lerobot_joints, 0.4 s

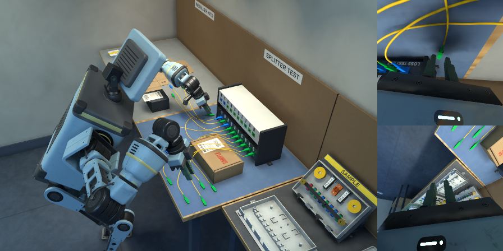R joints 157 75 -85 115 -85 107 -125, 449 -417 271, 37 -10 -92, 29 96 1, 19. L joints 132 58 -104 108 -113 64 -124, 607 312 35, 50 1 -87, 0 100 0, 22. Torso joints 301. Base. Camera 391 -1278 1149, 5 79 -61, 100 -6 0
{"right_j1.pos": 157.4, "right_j2.pos": 75.4, "right_j3.pos": -84.7, "right_j4.pos": 114.7, "right_j5.pos": -84.9, "right_j6.pos": 107.5, "right_j7.pos": -124.8, "right_grip.pos": 18, "left_j1.pos": 132.3, "left_j2.pos": 58.2, "left_j3.pos": -104.1, "left_j4.pos": 107.7, "left_j5.pos": -112.6, "left_j6.pos": 63.9, "left_j7.pos": -123.6, "left_grip.pos": 20, "t1.pos": 301.2, "forward.pos": 0.0, "left.pos": 0.0, "turn_left.pos": 0.0}

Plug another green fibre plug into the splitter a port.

{"right_j1.pos": 157.4, "right_j2.pos": 75.5, "right_j3.pos": -84.7, "right_j4.pos": 114.7, "right_j5.pos": -84.9, "right_j6.pos": 107.5, "right_j7.pos": -124.8, "right_grip.pos": 18, "left_j1.pos": 130.3, "left_j2.pos": 58.0, "left_j3.pos": -104.7, "left_j4.pos": 107.2, "left_j5.pos": -114.5, "left_j6.pos": 62.0, "left_j7.pos": -123.3, "left_grip.pos": 20, "t1.pos": 301.2, "forward.pos": 0.0, "left.pos": 0.0, "turn_left.pos": 0.0}
